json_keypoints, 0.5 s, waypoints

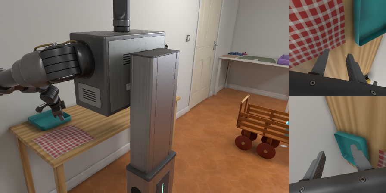R 596 -199 153, 84 16 -52, -54 11 -83, 56. L 523 11 131, 32 -42 -85, 77 -41 49, 39. Base. Camera -520 623 692, 55 -76 -36, -80 -60 3
{"right": {"points": [495.8, -217.2, 216.1, 617.0, -202.8, 185.0, 575.6, -194.3, 121.5]}, "left": {"points": [485.1, 62.0, 233.1, 546.0, -1.0, 146.0, 500.9, 23.2, 116.8]}, "base": [0.0, 0.0, 0.000]}

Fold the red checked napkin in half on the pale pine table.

{"right": {"points": [512.7, -210.8, 211.9, 614.6, -164.4, 156.7, 563.7, -158.9, 110.5]}, "left": {"points": [515.2, 90.0, 229.5, 569.3, 45.9, 128.1, 520.3, 63.4, 109.3]}}
